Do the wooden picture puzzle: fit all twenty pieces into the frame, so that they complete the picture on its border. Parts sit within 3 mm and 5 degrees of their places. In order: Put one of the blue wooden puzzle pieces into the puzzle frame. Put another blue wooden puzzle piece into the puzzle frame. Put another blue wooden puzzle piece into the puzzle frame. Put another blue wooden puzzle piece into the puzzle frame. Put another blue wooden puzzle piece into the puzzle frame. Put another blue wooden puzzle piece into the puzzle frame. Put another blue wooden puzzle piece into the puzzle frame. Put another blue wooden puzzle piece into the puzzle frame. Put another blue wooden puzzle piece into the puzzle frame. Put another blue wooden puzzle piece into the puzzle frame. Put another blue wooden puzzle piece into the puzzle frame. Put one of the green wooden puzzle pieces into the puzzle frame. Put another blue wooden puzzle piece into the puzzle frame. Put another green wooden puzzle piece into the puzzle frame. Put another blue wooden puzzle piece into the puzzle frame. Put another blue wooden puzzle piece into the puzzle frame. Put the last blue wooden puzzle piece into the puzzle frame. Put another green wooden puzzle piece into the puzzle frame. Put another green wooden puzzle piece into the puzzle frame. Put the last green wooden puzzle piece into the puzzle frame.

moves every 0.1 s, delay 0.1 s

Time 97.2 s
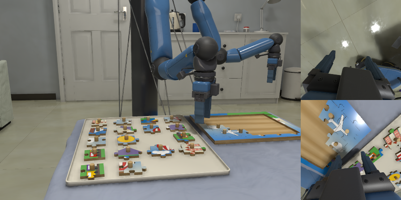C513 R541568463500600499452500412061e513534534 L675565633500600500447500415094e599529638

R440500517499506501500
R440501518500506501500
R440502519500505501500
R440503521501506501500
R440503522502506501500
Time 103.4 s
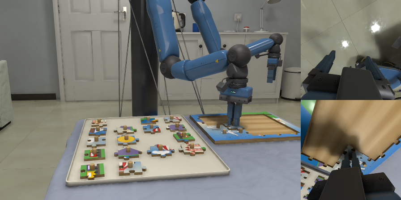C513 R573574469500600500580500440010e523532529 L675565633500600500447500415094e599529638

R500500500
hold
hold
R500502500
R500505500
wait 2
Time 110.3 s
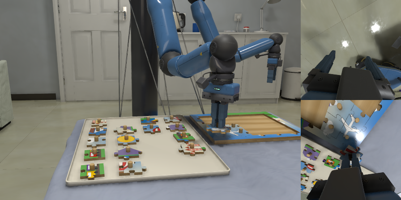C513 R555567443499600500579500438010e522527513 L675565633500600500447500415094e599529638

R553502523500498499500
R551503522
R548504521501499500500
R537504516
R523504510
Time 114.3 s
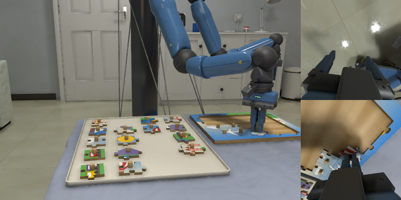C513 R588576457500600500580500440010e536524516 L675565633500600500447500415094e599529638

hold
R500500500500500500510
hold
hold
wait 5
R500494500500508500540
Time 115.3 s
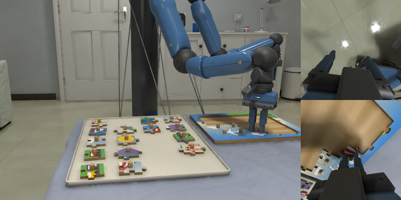C513 R588576457500600500580500440020e536524516 L675565633500600500447500415094e599529638

R498488501500519500540
R490486501499532500540
R479488502500543500538
R465491504500549500500
R452494505500552500500
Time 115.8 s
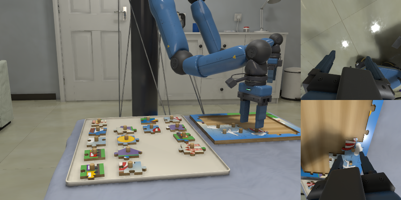C513 R579570458500600500526500404062e530527519 L675565633500600500447500415094e599529638

R445496506500553500500
R443497506500553500500
R441498507501553500500
R441499507501553500500
R441500506500553501500
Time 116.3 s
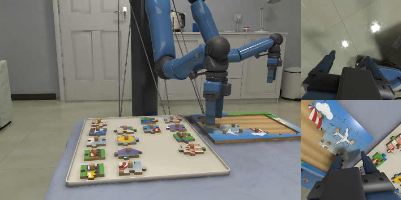C513 R550568461501600500439501421062e518533528 L675565633500600500447500415094e599529638

R441501506500553501500
R441502506500553500500
R441503506500553500500
R443504506501551501500
R448505506501547501500
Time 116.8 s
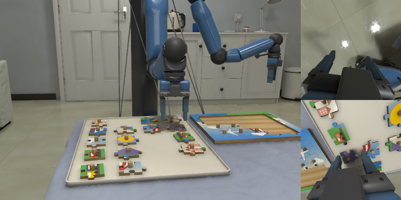C513 R518569465501600499401501511062e508535540 L675565633500600500447500415094e599529638

R460505504500536501500
R474504502500524501500
R487503501500512501500
R496501500
hold
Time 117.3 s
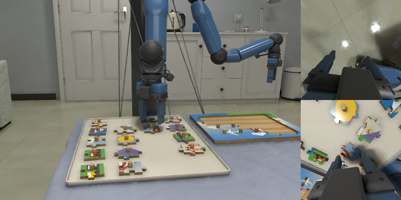C513 R502571466500600500418500557062e506535543 L675565633500600500447500415094e599529638

hold
R500500500
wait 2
R500508499500500500460
R499515499500500500460
R499513500501500500460
R500507500
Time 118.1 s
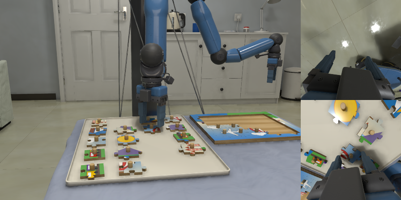C513 R502575466500600500418500557062e506535544 L675565633500600500447500415094e599529638

hold
R500500500499500500460
R500500500499500500463
hold
hold
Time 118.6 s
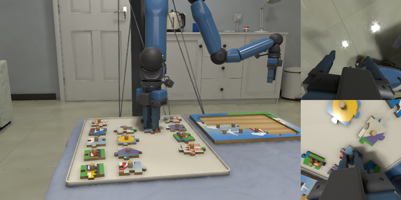C513 R502576466500600500418500557022e506535544 L675565633500600500447500415094e599529638

hold
hold
hold
R500491500500493500500
R501483500500483500500
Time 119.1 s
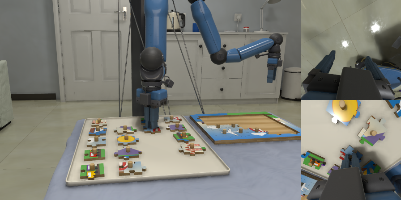C513 R502576466500600500417500555010e506535544 L675565633500600500447500415094e599529638

R509482499500471500500
R520485498499462500500
R535490497499456500500
R548494496499453500500
R556496496499453500500
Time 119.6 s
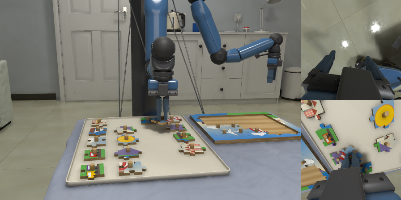C513 R517568465500600498402500482010e508535541 L675565633500600500447500415094e599529638

R559496496499453500500
R559497496500452500500
R559498496501452500500
R559499496502453500500
R559500496502453501500
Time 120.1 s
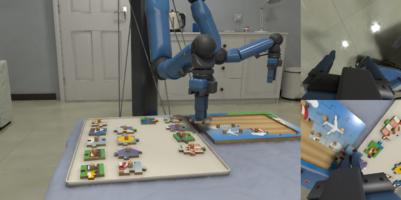C513 R550566463500600499455499411010e516533531 L675565633500600500447500415094e599529638

R559500496501452500500
R559501495500452499500
R560502495500453499500
R559503495500453499500
R557503495500454499500
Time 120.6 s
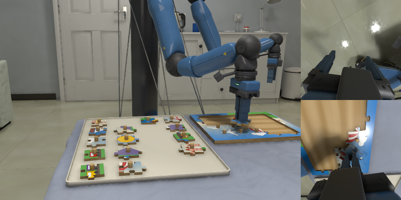C513 R583568460499600500544501410010e532527519 L675565633500600500447500415094e599529638

R552504496500458499500
R540504497499468499500
R526503498499479499500
R513501498500490499500
hold
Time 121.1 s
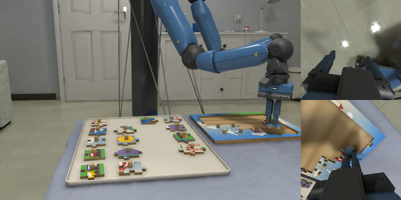C513 R602569459500600500583500444010e544520514 L675565633500600500447500415094e599529638

hold
hold
hold
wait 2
R499505500
R499510500500499500500
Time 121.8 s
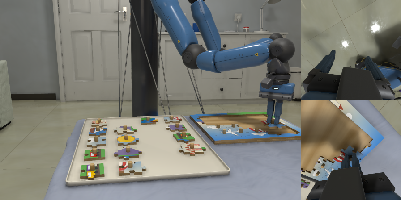C513 R601570459500600500583500444010e544520514 L675565633500600500447500415094e599529638

R500510500
R500507500
R500505500
R500503500
hold
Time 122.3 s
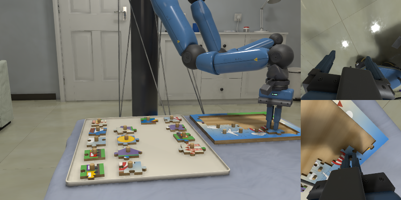C513 R601574459500600500583500445010e544520514 L675565633500600500447500415094e599529638

R500501500
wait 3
R501501501
hold
R499500501
hold
R499499499500499500500
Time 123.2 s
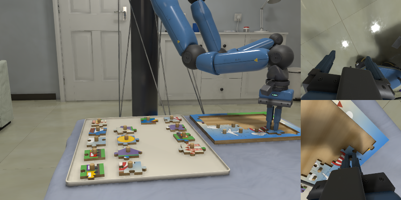C513 R602574459500600500583500445010e543520514 L675565633500600500447500415094e599529638

R499499499500500501500
R500500499
hold
R501500500
hold
hold
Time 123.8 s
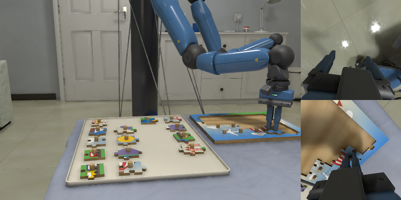C513 R602574459500600500583500445010e544520514 L675565633500600500447500415094e599529638

hold
R499502500
R500505501
R500504501
hold
hold
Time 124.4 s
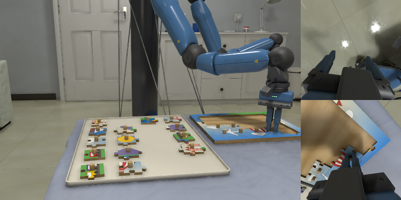C513 R602576459500600500583500445010e544520514 L675565633500600500447500415094e599529638

R500500500500501500510
hold
hold
hold
hold
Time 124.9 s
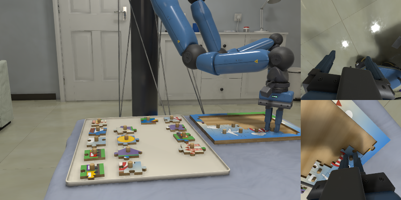C513 R602576459500600500583500444020e544520514 L675565633500600500447500415094e599529638

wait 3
R500494500500507500540
R498488499500515500540
R490486498500525500540
R478488497500534500540
R463491494500540500500
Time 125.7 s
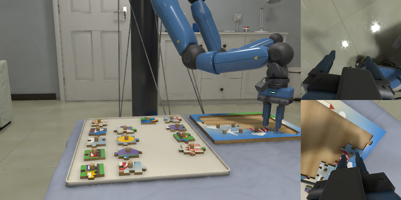C513 R598571458500600500563500422043e541521514 L675565633500600500447500415094e599529638

R450495493500542500500
R442496492500543500500
R439497491500543500500
R437498490500542501500
R438498490500542501500
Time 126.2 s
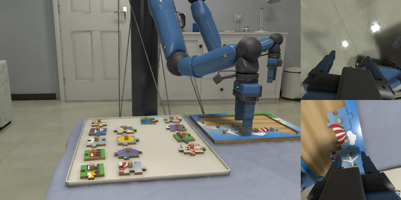C513 R572568454501600500494500400061e528528519 L675565633500600500447500415094e599529638

R438499490500543500500
R438499491501543500500
R437500491501543501500
R438501490500542501500
R438501490500542501500
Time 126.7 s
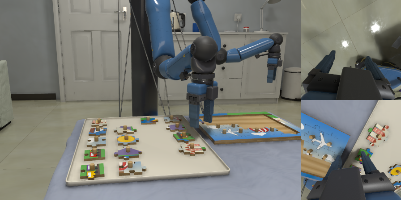C513 R534568449501600501418501443061e513532523 L675565633500600500447500415094e599529638

R438501490500543501500
R438503490500543501500
R438503490500542501500
R440503491500540501500
R445504491500537501500
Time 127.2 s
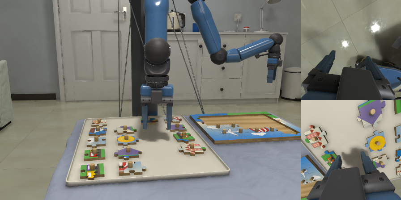C513 R499569444500600500402500522061e504531520 L675565633500600500447500415094e599529638

R458504493500529501500
R473503495499519500500
R487502497499509500500
R496500499
hold
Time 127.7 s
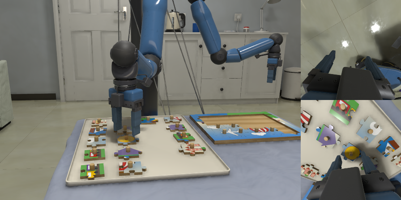C513 R483571441501600500418501558061e500530517 L675565633500600500447500415094e599529638

hold
hold
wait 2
R500508499500500500460
R500514499500500500460
R500512500500500500460
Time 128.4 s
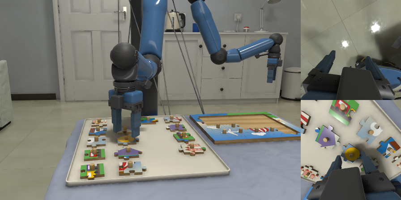C513 R483574441500600500418500557053e500530518 L675565633500600500447500415094e599529638

R500508500500500500460
R500504500500500500461
hold
hold
hold
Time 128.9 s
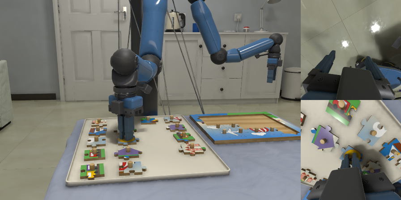C513 R483576441500600500418500557011e500530518 L675565633500600500447500415094e599529638

hold
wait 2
R500491500500494500500
R502484500500486500500
R510483501500477500500
R521485503500470500500
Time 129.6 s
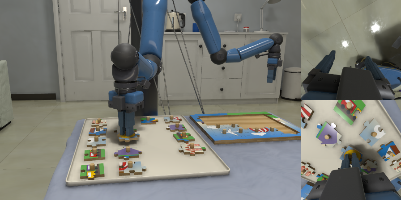C513 R484572441500600500410500544010e500530518 L675565633500600500447500415094e599529638

R537490506500465500500
R550494508500463500500
R557496509500463500500
R561497509500462500500
R562498510501462500500
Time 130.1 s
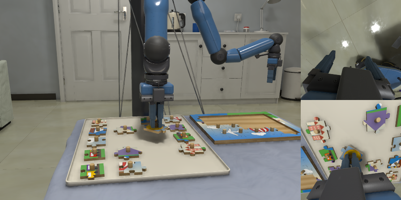C513 R512567445499600500405499470010e508531522 L675565633500600500447500415094e599529638

R562498509501462499500
R562498509500462499500
R562498509500462499500
R562499509500462499500
R562500509500463499500
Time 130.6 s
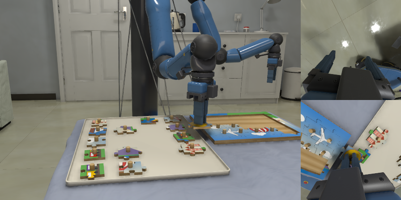C513 R547567451499600500450500413010e518531522 L675565633500600500447500415094e599529638

R562500509500463499500
R563500509500462499500
R562501508500462500500
R562502508500463500500
R562502509500463499500
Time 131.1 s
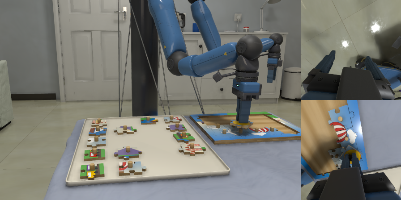C513 R582567456499600500521500402010e533525517 L675565633500600500447500415094e599529638

R562502509500462499500
R559503508500464499500
R555503507500467499500
R542502505500475499500
R527502504500483499500
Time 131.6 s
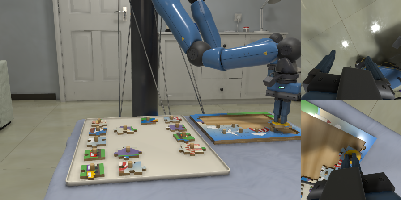C513 R612569461499600500575501434010e551515512 L675565633500600500447500415094e599529638

R513501501500492499500
hold
hold
hold
hold
hold
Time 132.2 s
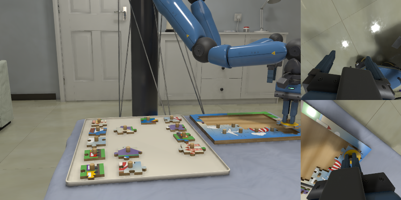C513 R615570461500600500580500440010e553513511 L675565633500600500447500415094e599529638

hold
R500505500
R500510500
R500510500
R500507500
R500505500
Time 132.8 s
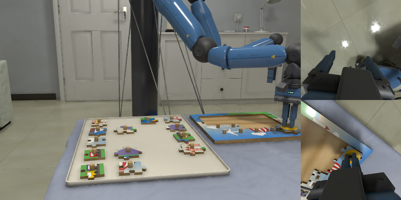C513 R615573461500600500580500440010e553513511 L675565633500600500447500415094e599529638

R500503500
hold
hold
R499502500
R499505500
hold
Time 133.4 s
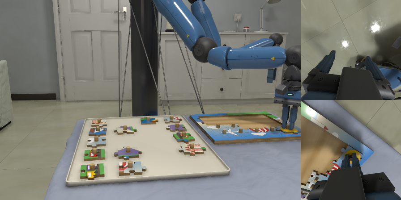C513 R615575461500600500580500440010e553513511 L675565633500600500447500415094e599529638

R500501500
hold
hold
R500500500500500500510
hold
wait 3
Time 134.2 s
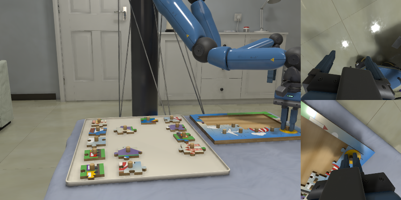C513 R615576461500600500580500440020e553513511 L675565633500600500447500415094e599529638

hold
hold
R500500500
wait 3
R500493500500508500540
R498487500500518500540
R489487499500531500540
R478489497500542500536
